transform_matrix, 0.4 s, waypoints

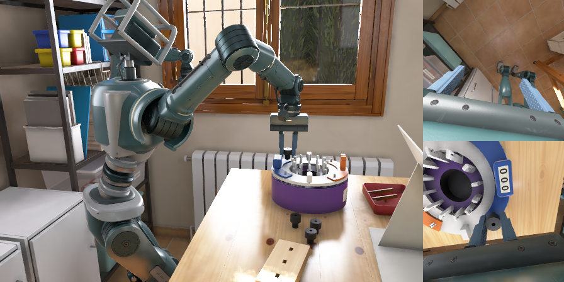R 407 -337 118, -2 -1 -100, -78 63 1, 25. L 384 324 186, 0 0 -100, 0 -100 0, 110. Base. Camera -310 -1176 465, 46 85 -27, 88 -48 -3
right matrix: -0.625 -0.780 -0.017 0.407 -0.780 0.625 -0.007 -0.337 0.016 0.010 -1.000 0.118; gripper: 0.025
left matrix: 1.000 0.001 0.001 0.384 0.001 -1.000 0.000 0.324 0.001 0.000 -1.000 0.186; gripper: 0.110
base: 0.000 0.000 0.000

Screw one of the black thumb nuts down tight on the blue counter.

right matrix: 0.137 -0.990 -0.023 0.407 -0.991 -0.137 -0.012 -0.337 0.008 0.024 -1.000 0.119; gripper: 0.040
left matrix: 1.000 0.001 0.000 0.384 0.001 -1.000 0.000 0.325 0.000 0.000 -1.000 0.186
